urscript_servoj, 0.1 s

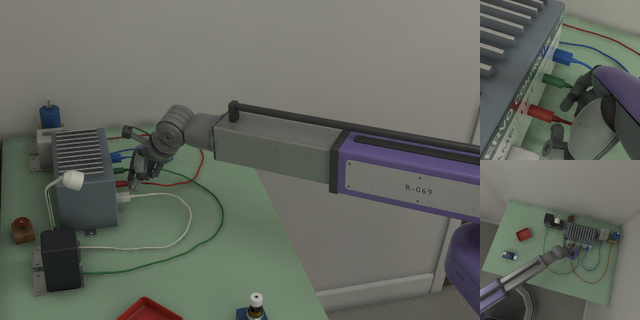R joints 44 84 217 -11 -52 68, 632 -571 45, 44 13 -89, -13 -97 -20, 5, tips 17 31 105, 18 65 105, 6 36 85, -9 31 78, -18 32 69. Torso joints 663. Base. Camera 831 655 961, -29 -77 -56, -95 32 5
servoj([0.7750, 1.4666, 0.217, -0.2002, -0.9079, 1.1894])
rq_move(242)
set_thumb([0.017, 0.031, 0.105])
set_index([0.018, 0.065, 0.105])
set_middle([0.006, 0.036, 0.085])
set_ring([-0.009, 0.031, 0.078])
set_little([-0.018, 0.032, 0.069])
set_torso([0.663])
set_base([0.000, 0.000, 0.0000])

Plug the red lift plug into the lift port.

servoj([0.7757, 1.4686, 0.216, -0.1999, -0.9098, 1.1882])
rq_move(240)
set_thumb([0.017, 0.029, 0.104])
set_index([0.018, 0.066, 0.105])
set_middle([0.006, 0.036, 0.087])
set_little([-0.018, 0.032, 0.070])
